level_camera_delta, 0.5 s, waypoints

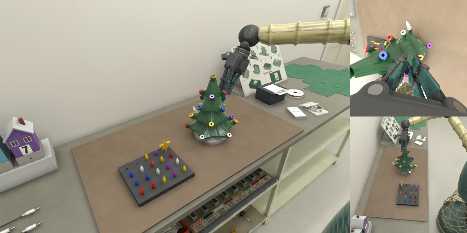R 195 401 824, -42 87 -27, 81 49 33, 11. Base. Camera 1466, -3 54 84, 100 5 0

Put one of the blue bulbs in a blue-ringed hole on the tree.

R495510497500500500489 B500500500
